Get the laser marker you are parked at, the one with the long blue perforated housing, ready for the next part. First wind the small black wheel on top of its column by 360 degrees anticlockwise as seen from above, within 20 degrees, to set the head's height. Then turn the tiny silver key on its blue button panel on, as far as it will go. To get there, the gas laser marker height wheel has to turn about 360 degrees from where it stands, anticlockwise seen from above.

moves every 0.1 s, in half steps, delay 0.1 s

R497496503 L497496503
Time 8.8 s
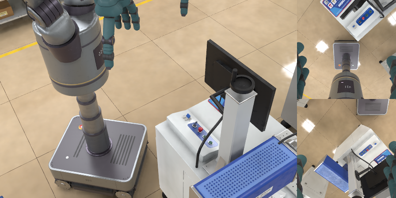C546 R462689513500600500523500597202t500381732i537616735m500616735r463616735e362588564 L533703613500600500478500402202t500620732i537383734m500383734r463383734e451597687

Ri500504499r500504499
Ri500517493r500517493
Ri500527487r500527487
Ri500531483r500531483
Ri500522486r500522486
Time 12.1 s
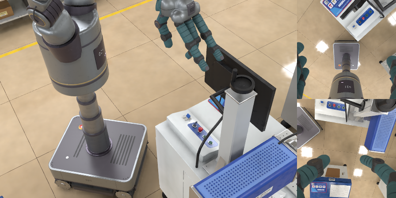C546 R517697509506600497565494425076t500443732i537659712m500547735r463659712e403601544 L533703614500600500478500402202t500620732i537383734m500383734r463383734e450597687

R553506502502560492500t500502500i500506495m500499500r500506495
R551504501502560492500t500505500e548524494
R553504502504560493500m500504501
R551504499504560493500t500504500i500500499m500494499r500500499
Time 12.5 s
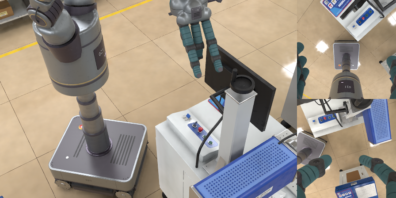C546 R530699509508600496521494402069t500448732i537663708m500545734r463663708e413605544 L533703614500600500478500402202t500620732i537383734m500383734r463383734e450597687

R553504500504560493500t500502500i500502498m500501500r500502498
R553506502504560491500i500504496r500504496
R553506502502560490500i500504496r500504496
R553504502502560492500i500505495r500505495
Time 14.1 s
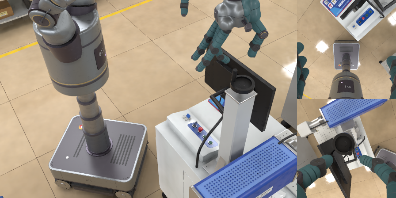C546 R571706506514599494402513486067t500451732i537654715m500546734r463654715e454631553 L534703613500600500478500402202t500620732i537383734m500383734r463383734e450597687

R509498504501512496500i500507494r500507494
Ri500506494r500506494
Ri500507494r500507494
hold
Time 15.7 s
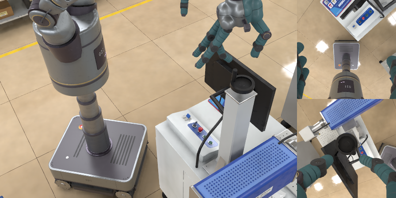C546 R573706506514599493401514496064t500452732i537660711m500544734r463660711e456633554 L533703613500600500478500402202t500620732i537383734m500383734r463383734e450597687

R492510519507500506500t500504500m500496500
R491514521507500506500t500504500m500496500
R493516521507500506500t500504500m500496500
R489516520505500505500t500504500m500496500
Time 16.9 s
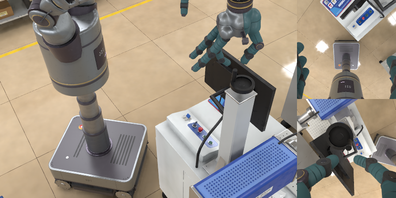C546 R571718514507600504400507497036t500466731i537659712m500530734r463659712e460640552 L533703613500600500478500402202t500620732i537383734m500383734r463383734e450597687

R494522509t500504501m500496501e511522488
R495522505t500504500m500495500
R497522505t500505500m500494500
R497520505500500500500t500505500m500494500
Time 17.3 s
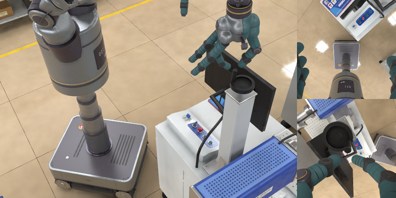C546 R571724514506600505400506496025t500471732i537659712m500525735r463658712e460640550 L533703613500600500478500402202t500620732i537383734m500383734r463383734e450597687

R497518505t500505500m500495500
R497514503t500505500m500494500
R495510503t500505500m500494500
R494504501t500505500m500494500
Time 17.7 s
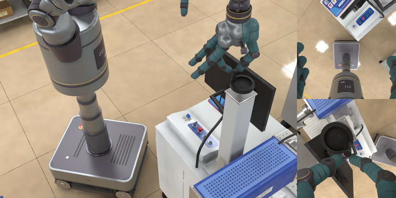C546 R571728515506600505400506496012t500477732i537659712m500518735r463658712e460640550 L533703614500600500478500402202t500620732i537383734m500383734r463383734e450597687

R491498494496500501500t500505500m500494500
R489494485493496503500t500505500m500494500
R490494479491490504500t500505500
R489496475489480504500t500505500
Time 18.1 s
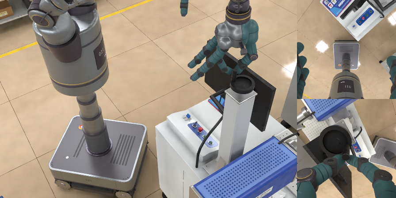C546 R570729512505600502400505494000t500482732i537659712m500510735r463658712e459640550 L533703613500600500478500402202t500620732i537383734m500383734r463383734e450597687

R489498475487464501500t500502499m500495498
R491498469487448501500t500509496i500502498m500482492r500502498
R492498463487432503500t500516492i500497502m500471485r500497502
R499496461487422505500t500520490i500492506m500467482r500493506
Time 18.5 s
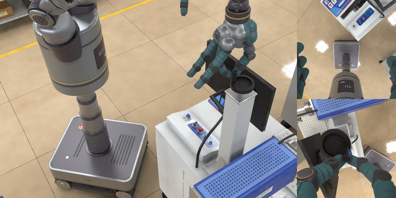C546 R568729508503600496406501465000t500484732i537657713m500509735r463657713e459640550 L533703614500600500478500402202t500620732i537383734m500383734r463383734e450597687

R504496464487418505500i500492506r500492506
R509494469487416505500i500495503r500494504
R510494474487416505500i500498501m500470484r500494504
R514494476487416505500r500493505
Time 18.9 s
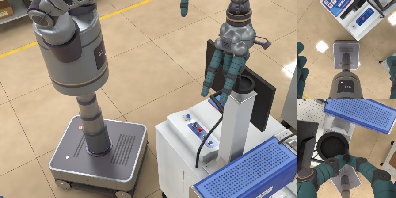C546 R569729501503599490436494423000t500486731i537642724m500507734r463647721e459641549 L533703613500600500478500402202t500620732i537383734m500383734r463383734e451597687

R519494480487416503500i500504497r500492505
R522494482487416503500i500505497r500496503
R526496485487418503500
R528496492487418503500r500499500e509522488
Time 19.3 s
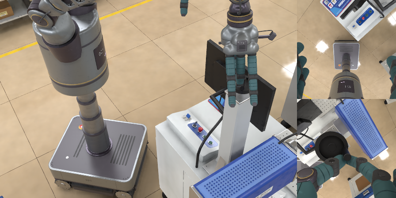C546 R572729496507598484492485401000t500486731i537637728m500507734r463639726e459642547 L533703614500600500478500402202t500620732i537383734m500383734r463383734e450597687

R530496496487418505500r500502499e509526488
R531496501487418503500r500501499
R533496507487418503500r500498501
R530496513487418503500r500498501
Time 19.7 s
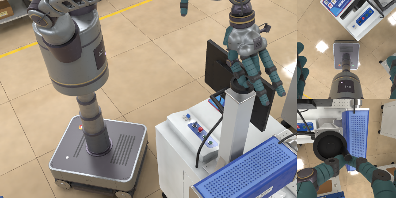C546 R578729494515597482555477420000t500486731i537642724m500507734r463640725e458643544 L533703613500600500478500402202t500620732i537383734m500383734r463383734e450597687

R531496519487418503500r500497502
R527496525489420504500r500497502
R526498528489420504500r500497501
R522498532489418504500r500499500
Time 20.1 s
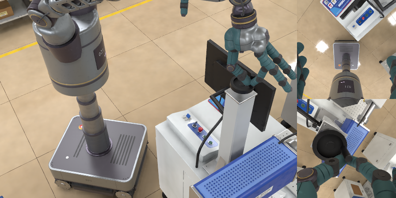C546 R584729496521597484590475466000t500486731i537642724m500507734r463636728e458644542 L533703613500600500478500402202t500620732i537383734m500383734r463383734e450597687

R518498537489418504500r500499500
R514498540488418506500r500496502
R507498543488418506500r500495502
R501498541488418506500r500495502
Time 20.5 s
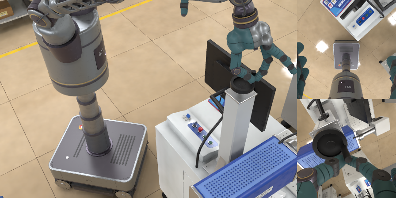C546 R588729501525596489595478524000t500486731i537642724m500507734r463633729e457646540 L533703613500600500478500402202t500620732i537383734m500383734r463383734e450597687

R495498542490416506500r500496502
R491498541490416506500r500495502e511530488
R485498538488416506500
R480498534488416506500r500497501
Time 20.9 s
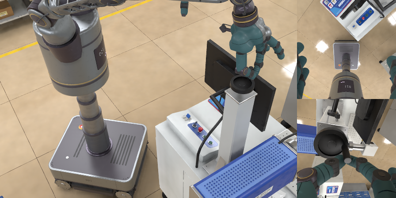C546 R588729507525597497565486575000t500486731i537642724m500507734r463626732e456647538 L534703614500600500478500402202t500620732i537383734m500383734r463383734e450597688

R477498532488416508500
R473498527488416508500
R470498524488416508500
R467498519488416508500
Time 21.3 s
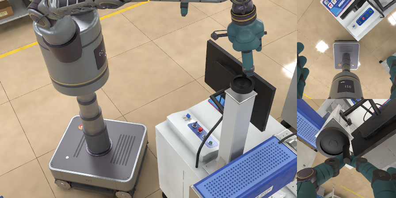C546 R585729512521598502510496599000t500486731i537642724m500507734r463624732e456648536 L534703614500600500478500402202t500620732i537383734m500383734r463383734e450597687

R464496514488416508500
R463496508490416508500
R462496504490416508500
R464496498488418508500
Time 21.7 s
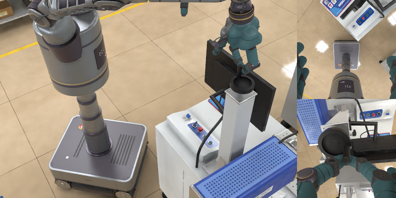C546 R579729515515599505452503587000t500486731i537642724m500507734r463624732e455649535 L533703614500600500478500402202t500620732i537383734m500383734r463383734e450597687

R465496492488422508500e516526502
R468496489488432508500
R473496484490452506500
R479494483491472504500
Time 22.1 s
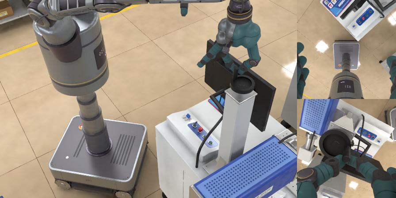C546 R573729514509600503414506550000t500486731i537642724m500507734r463624732e455651533 L533703614500600500478500402202t500620732i537383734m500383734r463383734e450597687

R486494482493486503500
R492494490
R496496501502500502500
R496496507504502501500
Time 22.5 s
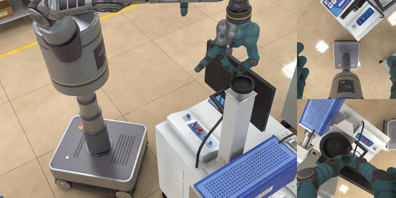C546 R572729512507600500409506541000t500487730i537642724m500506733r463624732e455650533 L533703614500600500478500402202t500620732i537383734m500383734r463383734e450597687

R496496507
hold
Rt500515493i500499500m500475487r500499500
L497496505
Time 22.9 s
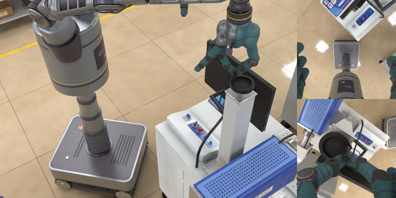C546 R572729512507600502409505542000t500486731i537642724m500507734r463624732e456651533 L533703613500600500478500402202t500620732i537383734m500383734r463383734e450597687

Rt500517493m500473486
Rt500519492i500495503m500471484r500501500
Ri500493504
R497496505
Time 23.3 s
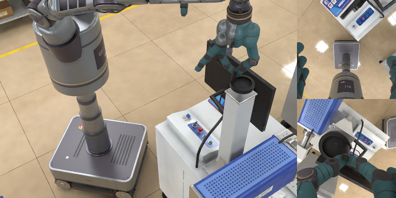C546 R572729512507600502409505542000t500486731i537638726m500507734r463624732e456651534 L533703613500600500478500402202t500620732i537383734m500383734r463383734e450597687

Ri500496502
Ri500497502
Rt500514494i500491504m500477488r500492503
R497494503t500510495i500490505m500483491r500490504
R498474510t500506496i500501499m500489493r500502499
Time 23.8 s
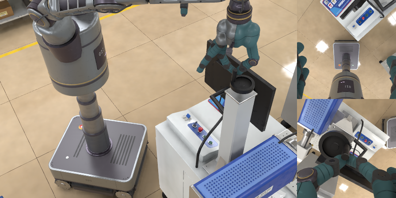C546 R572729513507600502409505542000t500486731i537631730m500507734r463623733e456651534 L533703613500600500478500402202t500620732i537383734m500383734r463383734e450597687

R498454520498498500500t500497499i500521488m500503498r500523489
R479450540494496501500t500490501i500528483m500513501r500534481
R452468559489496504500t500490501i500521486m500514502r500525486
R432508558487498505500t500493501i500516488m500510502r500521485
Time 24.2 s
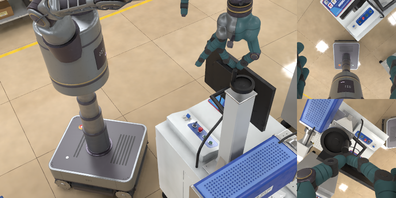C546 R572724514507600502409506541000t500484730i537640725m500510733r463633728e454647535 L533703613500600500478500402202t500620732i537383734m500383734r463383734e450597687

R424542546487500505500t500498501i500513489r500516487
R425570534490502506500m500500499e458478478
R428580529492502506500m500499500e466488478
R431586525493502505500t500501500i500505496
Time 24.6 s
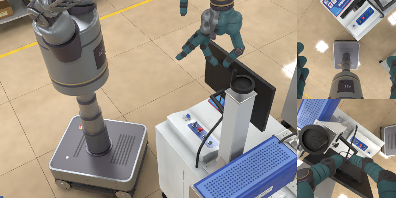C546 R557729525505599490409508540017t500476732i537661710m500521735r463663708e441634532 L533703614500600500478500402202t500620732i537383734m500383734r463383734e450597687

R433586526493500505500m500499500
R431586523493500503500t500501500i500502498
R433584524493500503500t500501500 L496496507
R434586518494502501500t500502500m500499500
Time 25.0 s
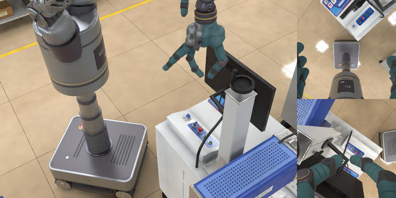C546 R544748529503598483409510540016t500477732i537664706m500521735r463664706e434629529 L533703613500600500478500402202t500620732i537383734m500383734r463383734e451597687

R437588517496502499500t500501500
R438590513496502499500e499514487
R440590513495500497500e503516486
R442592514495500497500
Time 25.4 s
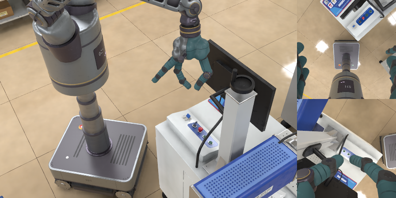C546 R531767532505597478410514541014t500478732i537664707m500520735r463664706e431628528 L533703614500600500478500402202t500620732i537383734m500383734r463383734e451597687

R446592514495502495500
R449596515497504493500
R453598516498504491500
R461600520500506492500e533546489
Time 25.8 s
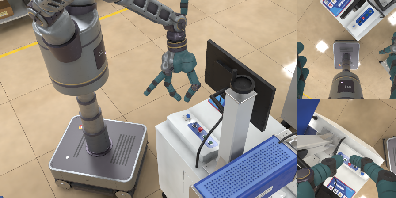C546 R520787534509596474411519541013t500478732i537664707m500520735r463664706e433631527 L533703613500600500478500402202t500620732i537383734m500383734r463383734e451597687

R472600524502508490500e540558486
R483602531504512491500e550568489
R494600538504514491500e555574492
R506596546506518491500e560584497
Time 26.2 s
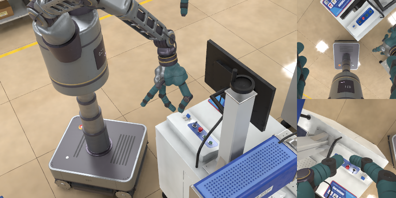C546 R515809538513595473415525547013t500478732i537664707m500520735r463664706e440640525 L533703613500600500478500402202t500620732i537383734m500383734r463383734e451597687

R517592553508522492500e559586501
R528586558510524494500e560592505
R533582561511526496500e557594509
R539578562511526496500e554590514
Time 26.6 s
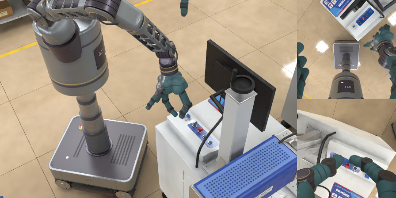C546 R518829548514596476425526561013t500478732i537664707m500520735r463664706e452657526 L533703614500600500478500402202t500620732i537383734m500383734r463383734e450597687

R545574565511528496500e553592520
R551570567511528496500
R555568568511526496500
R554562561511524496500
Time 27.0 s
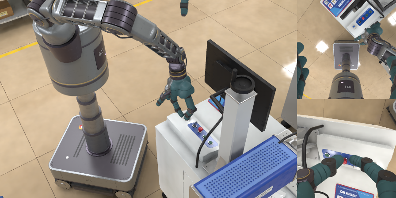C546 R526846561510598481440521577013t500478732i537664707m500520735r463664706e463675530 L533703613500600500478500402202t500620732i537383734m500383734r463383734e450597687

R553552555509522498500
R550542544507518497500e527568527
R543534536505512497500e520562521
R536524524505508497500e514546518
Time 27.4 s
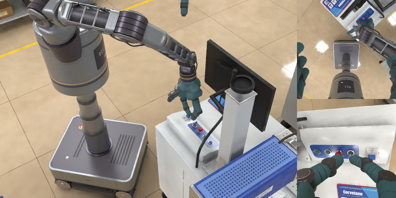C546 R537858572507599485453516587013t500478732i537664707m500520735r463664706e471690537 L534703614500600500478500402202t500620732i537383734m500383734r463383734e450597687

R529516517503504497500e513534517
R517506508
hold
R500494500
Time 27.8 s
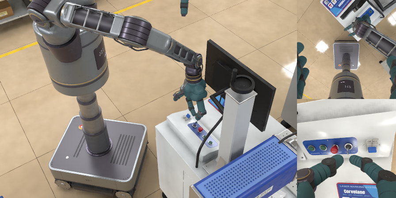C546 R543863576506599487457515589013t500478732i537664707m500520735r463664706e474697541 L534703614500600500478500402202t500620732i537383734m500383734r463383734e450597687

hold
hold
hold
R500496500
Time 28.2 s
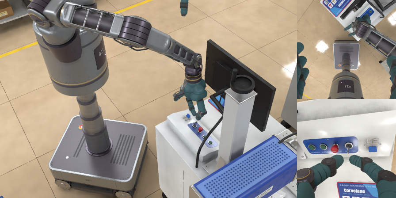C546 R543863576507599487457515589013t500478732i537664707m500520735r463664706e474697540 L533703614500600500478500402202t500620732i537383734m500383734r463383734e450597687

R499496496
hold
hold
hold
